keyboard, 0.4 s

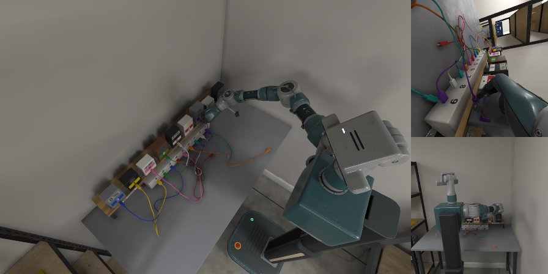R -10 993 773, -56 79 24, -52 -11 -85, 0, tips 16 36 125, 16 58 127, 7 45 63, -11 43 56, -22 42 51. Base. Camera 1119, 0 83 55, 100 0 0

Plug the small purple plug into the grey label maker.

> a1 f2 w1 x1 thumb -1 -1 0
